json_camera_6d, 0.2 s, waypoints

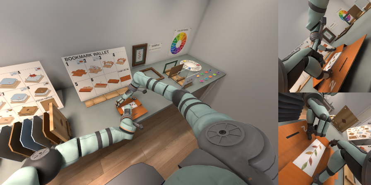R -86 79 714, -6 73 68, -85 33 -42, 81, tips 13 -31 89, 18 110 90, 4 111 91. L -69 113 664, -11 18 98, 5 98 -17, 0, tips 14 -21 102, 16 -27 66, 5 -30 61. Base. Camera 579, 6 -70 -72
{"right": {"position": [-0.086, 0.079, 0.714], "rotation": [0.531, 0.599, -0.599, -0.845, 0.328, -0.421], "gripper": 0.081, "thumb": [0.013, -0.031, 0.089], "index": [0.018, 0.110, 0.090], "middle": [0.004, 0.111, 0.091]}, "left": {"position": [-0.069, 0.113, 0.664], "rotation": [0.993, -0.028, 0.112, 0.047, 0.984, -0.174], "gripper": 0.000, "thumb": [0.014, -0.021, 0.102], "index": [0.016, -0.027, 0.066], "middle": [0.005, -0.030, 0.061]}, "base": [0.000, 0.000, 0.000]}

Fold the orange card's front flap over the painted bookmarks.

{"right": {"position": [-0.087, 0.082, 0.717], "rotation": [0.534, 0.596, -0.600, -0.843, 0.320, -0.431], "gripper": 0.081, "thumb": [0.010, -0.029, 0.090], "index": [0.018, 0.110, 0.090], "middle": [0.003, 0.111, 0.091]}, "left": {"position": [-0.070, 0.113, 0.666], "rotation": [0.993, -0.027, 0.114, 0.046, 0.984, -0.173], "gripper": 0.003, "thumb": [0.013, -0.014, 0.104], "index": [0.016, -0.027, 0.067], "middle": [0.005, -0.029, 0.061]}, "base": [0.000, 0.000, 0.000]}
